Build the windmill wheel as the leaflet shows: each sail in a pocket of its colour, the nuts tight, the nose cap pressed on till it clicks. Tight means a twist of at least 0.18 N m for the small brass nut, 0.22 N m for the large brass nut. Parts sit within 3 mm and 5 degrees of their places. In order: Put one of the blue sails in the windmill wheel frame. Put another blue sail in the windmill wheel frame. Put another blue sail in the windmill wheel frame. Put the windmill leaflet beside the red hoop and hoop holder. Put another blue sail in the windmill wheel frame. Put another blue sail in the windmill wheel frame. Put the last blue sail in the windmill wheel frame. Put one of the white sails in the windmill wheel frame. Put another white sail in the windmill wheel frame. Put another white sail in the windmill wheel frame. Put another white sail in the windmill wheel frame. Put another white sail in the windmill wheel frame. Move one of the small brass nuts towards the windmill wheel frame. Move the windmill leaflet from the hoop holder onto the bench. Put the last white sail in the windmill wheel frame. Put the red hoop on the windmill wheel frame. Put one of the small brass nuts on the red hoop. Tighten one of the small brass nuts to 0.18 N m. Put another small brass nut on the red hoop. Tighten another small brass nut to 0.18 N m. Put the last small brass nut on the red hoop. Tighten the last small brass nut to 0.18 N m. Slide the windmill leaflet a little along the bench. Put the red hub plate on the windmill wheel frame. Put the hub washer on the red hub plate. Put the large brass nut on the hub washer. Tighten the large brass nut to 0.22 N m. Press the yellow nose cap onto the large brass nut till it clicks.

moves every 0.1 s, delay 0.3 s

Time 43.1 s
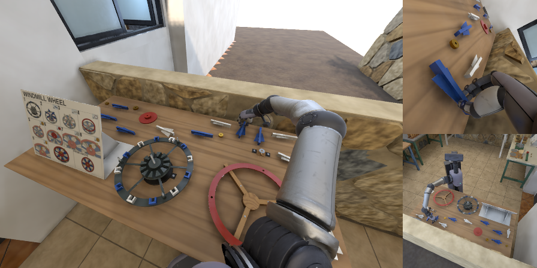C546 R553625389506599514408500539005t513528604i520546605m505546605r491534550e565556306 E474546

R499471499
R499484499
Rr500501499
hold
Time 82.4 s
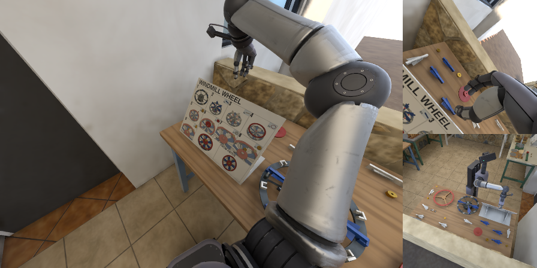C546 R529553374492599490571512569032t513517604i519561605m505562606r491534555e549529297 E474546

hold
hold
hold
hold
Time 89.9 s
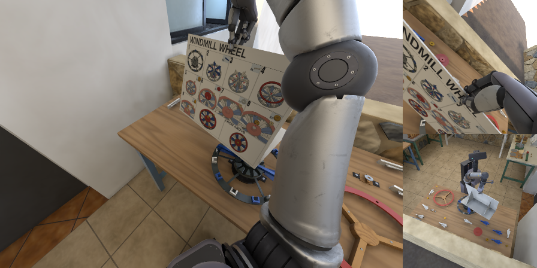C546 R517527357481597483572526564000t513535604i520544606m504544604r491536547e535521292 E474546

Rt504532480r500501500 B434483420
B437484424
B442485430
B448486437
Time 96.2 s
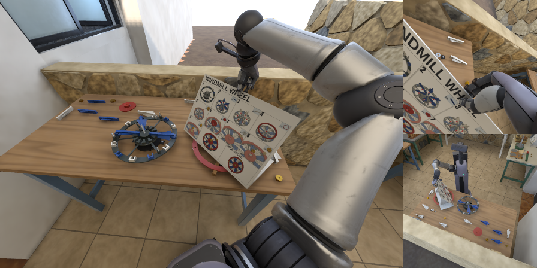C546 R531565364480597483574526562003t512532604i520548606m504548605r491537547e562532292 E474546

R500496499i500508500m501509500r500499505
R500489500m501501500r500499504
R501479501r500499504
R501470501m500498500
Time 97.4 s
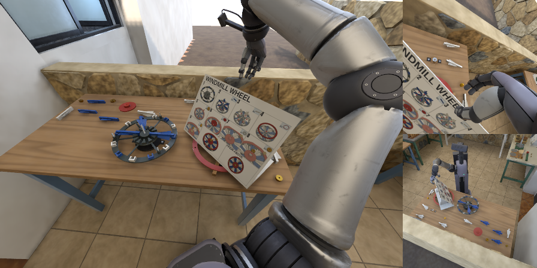C546 R532546365480597483574526562033t512516604i520563605m505562605r491534555e552526292 E474546

hold
hold
hold
B504502502
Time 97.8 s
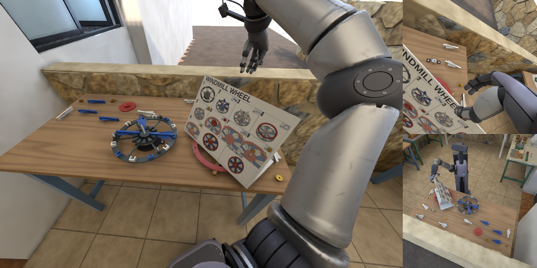C546 R532544365480597483574526563033t512516604i520563605m505562605r491534555e551526293 E474546

B510504506
B518507510
B526510514
B533514518
B539517523
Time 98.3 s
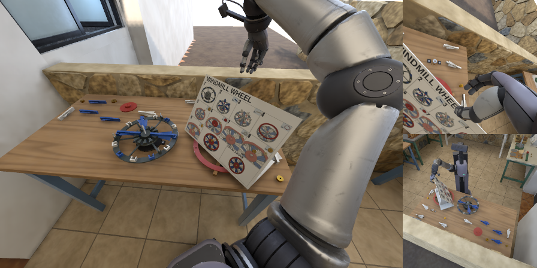C546 R532544365480597484574526563033t512516604i520563605m505562605r491534555e550527295 E474546

B545520526
B551522529
B556524532
B560526535
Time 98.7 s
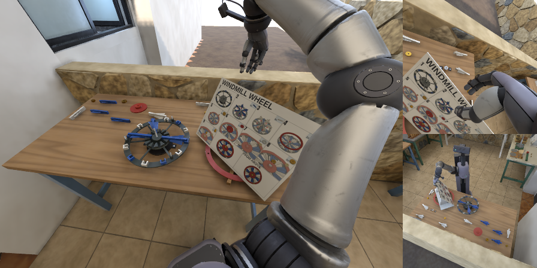C546 R532544365480597483574526563033t512516604i520563605m505562605r491534555e551527293 E474546

B563528536
B566529537
R498499499 B568530539
B569531540
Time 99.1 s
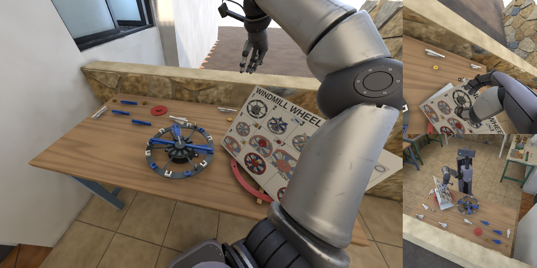C546 R532544365480597483574526563033t512516604i520563605m505562605r491534555e547526296 E474546

B568531540
B567530539
B566529538
B564528536
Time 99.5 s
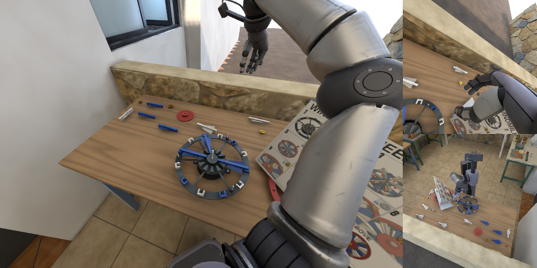C546 R532544365480597483574526562033t512516604i520563605m505562605r491534555e547526296 E474546

B561527535
B557525533
B552522530
B546520526
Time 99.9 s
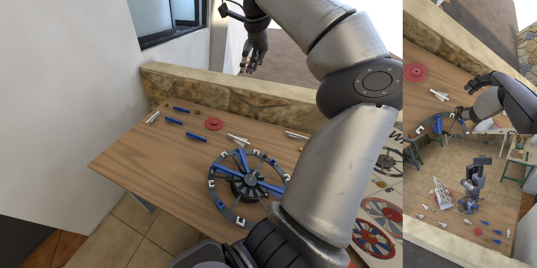C546 R532544365480597483574526562033t512516604i520563605m505562605r491534555e548526296 E474546

B540517523
B534514520
B527511516
B520508511
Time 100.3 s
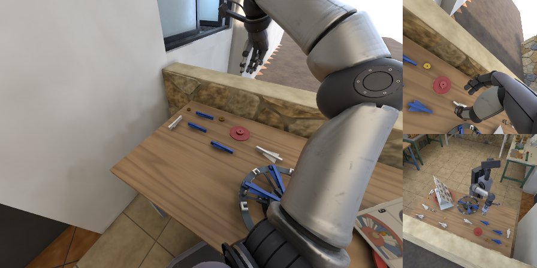C546 R532544364480597483574526562033t512516604i520563605m505562605r491534555e552526292 E474546

B512505507
B505502503
hold
hold
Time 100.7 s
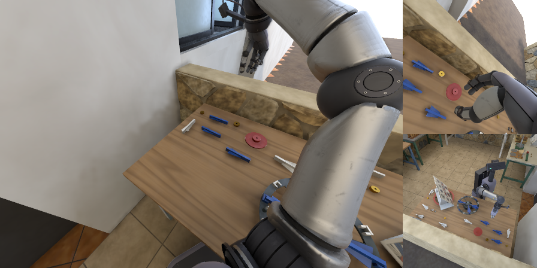C546 R533544364480597483574526562033t512516604i520563605m505562605r491534555e552526293 E474546

hold
hold
hold
hold
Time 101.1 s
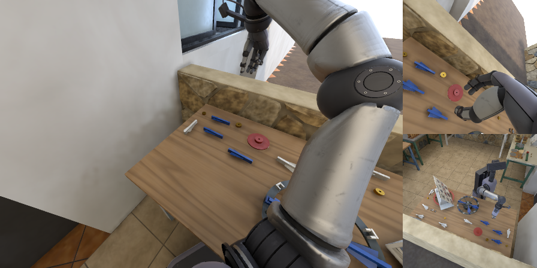C546 R532544365480597483574526562033t512516604i520563605m505562605r491534555e551527293 E474546

R499499501t500499500i500501500m500501500
R497501515502496497500t500498500i500502500m500502500
R495504532505492495500
R492512547507488493500
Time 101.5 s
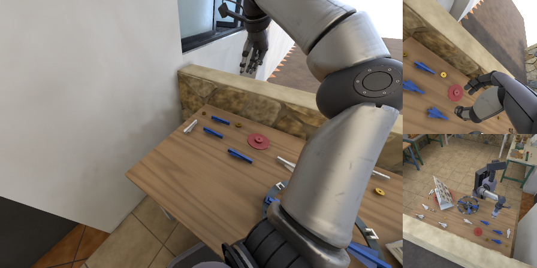C546 R532544365480597483574526562034t512516604i520563605m505563605r491534555e551527293 E474546

R492521553508486492500
R492533552509486492500
R494543547509488493500
R495551539508490494500
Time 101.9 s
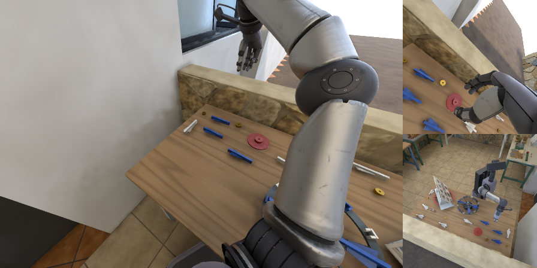C546 R531548377488598487568518572037t512515604i520565605m505564605r491534555e543529300 E474546

R496557532506492496500e509520514
R496561525505493497500e513520512
R496564520504494498500e514520510
R497566515504495498500e512518509
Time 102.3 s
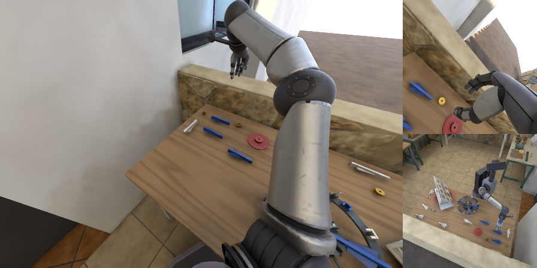C546 R530561391496600494560507580037t512514604i520565605m505564605r491534555e541534304 E474546

R498566512e510519509
R498567509503498499500e508519509
R498566506502498500500e505520510
R499565504e503520509
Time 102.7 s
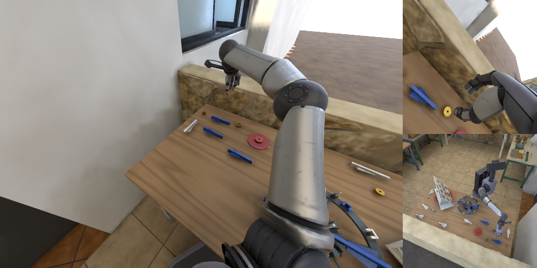C546 R529585398499600498554502584037t512514604i520565605m505564605r491534555e545542309 E474546

R499561502501499500500e501520509
R499555500e499519509
R499546499
R500530499
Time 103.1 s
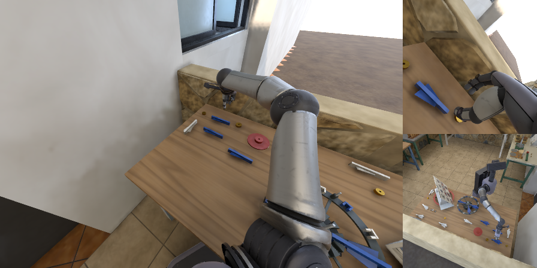C546 R528604401499600500553501585037t512514604i520565605m505564605r491534555e546547311 E474546

hold
hold
hold
hold
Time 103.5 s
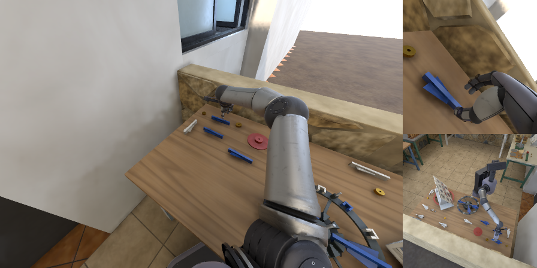C546 R528619401500600500553500585037t512514604i520565605m505564605r491534555e546553314 E474546

R500510499t501505500i500495500m500496500
R501522498
R501529498i500495500m500496500
R501528498t500504500i500495500m500496500
R500518499i500495500m500496500
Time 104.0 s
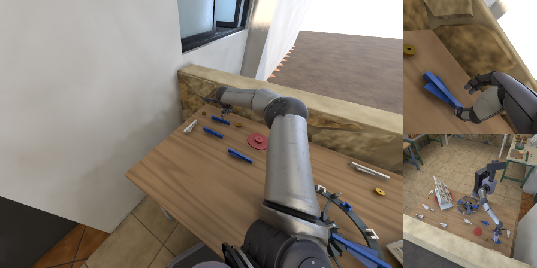C546 R528621401500600500553500585033t512516604i520562605m505563605r491534555e545554314 E474546

R500509499t500503500i500495500m500496500
Rt500503500i500494500m500496500
Rt500503500i500494500m500496500
Rt500504500i500494500m500496500
